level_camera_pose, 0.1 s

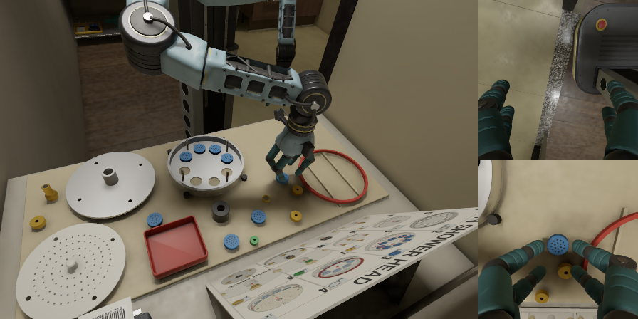R 160 498 444, 0 100 0, 90 0 43, 31, tips 18 -23 131, 19 24 131, -19 24 131, -19 -24 131. L 233 719 1095, 0 100 0, -80 0 -59, 112, tips 19 66 131, 19 -66 131, -19 -66 131, -19 66 131. Base. Camera 1358, 6 73 68, 100 -8 0
R540624361500600500590500543031t500500500i500500500m500500500r500500500 L558680524500600500420500441112t500500500i500500500m500500500r500500500 B500500500

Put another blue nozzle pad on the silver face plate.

R540631362500600499586500550031
